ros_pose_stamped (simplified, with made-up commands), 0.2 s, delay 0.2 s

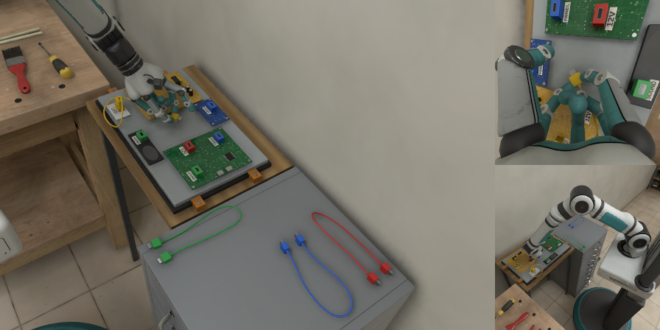R 634 157 61, 31 -45 -84, -44 71 -55, 55, tips 0 -66 147, 17 -3 148, -9 -15 108, 14 -19 85, -14 -2 147. Base. Camera 124 -575 853, 50 44 -74, 71 -70 6
pose: {position: {x: 0.6344, y: 0.1570, z: 0.0605}, orientation: {x: -0.268, y: 0.920, z: -0.273, w: 0.089}}
gripper: {position: 0.0551}
thumb: {thumb_x: 0.0000, thumb_y: -0.0656, thumb_z: 0.1468}
index: {index_x: 0.0168, index_y: -0.0028, index_z: 0.1479}
middle: {middle_x: -0.0092, middle_y: -0.0152, middle_z: 0.1083}
ring: {ring_x: 0.0141, ring_y: -0.0187, ring_z: 0.0850}
little: {little_x: -0.0142, little_y: -0.0024, little_z: 0.1466}
base: {forward: 0.0000, left: 0.0000, turn_left: 0.000}

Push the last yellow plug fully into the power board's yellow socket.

pose: {position: {x: 0.6357, y: 0.2101, z: 0.1055}, orientation: {x: -0.432, y: 0.885, z: -0.167, w: 0.055}}
gripper: {position: 0.0567}
thumb: {thumb_x: 0.0000, thumb_y: -0.0657, thumb_z: 0.1468}
index: {index_x: 0.0029, index_y: -0.0010, index_z: 0.1414}
middle: {middle_x: -0.0124, middle_y: -0.0180, middle_z: 0.0968}
ring: {ring_x: 0.0127, ring_y: -0.0172, ring_z: 0.0930}
little: {little_x: -0.0007, little_y: -0.0017, little_z: 0.1398}
base: {forward: -0.0001, left: -0.0001, turn_left: 0.000}
